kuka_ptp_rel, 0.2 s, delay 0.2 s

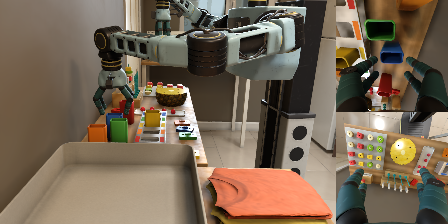R joints 155 88 -123 123 111 -116 -51, 327 -361 285, 0 0 -100, 0 100 0, 112, tips 19 -66 131, 19 66 131, -19 66 131, -19 -66 131. L joints 79 28 -77 77 -94 88 41, 543 97 99, -2 -17 -98, 99 -11 0, 58, tips 19 37 131, 19 -37 131, -19 -37 131, -19 37 131. Torso joints 703. Base. Camera 523 1014 367, -15 -94 -29, -99 16 1

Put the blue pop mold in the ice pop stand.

L: GRIP(58.7)
